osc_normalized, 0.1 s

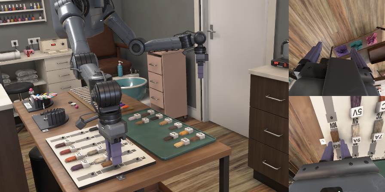R 328 -797 41, 0 -1 -100, -60 80 -1, 25. L 613 183 56, 0 0 -100, 0 -100 0, 94. Base. Camera 573 -1651 511, -15 94 -30, 99 14 -7

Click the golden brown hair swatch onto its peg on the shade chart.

[0.004, 0.001, -0.018, 0.000, 0.000, 0.000, 0.98, 0.000, 0.000, 0.000, 0.000, 0.000, 0.000, -1.00, 0.000, 0.000, 0.000]
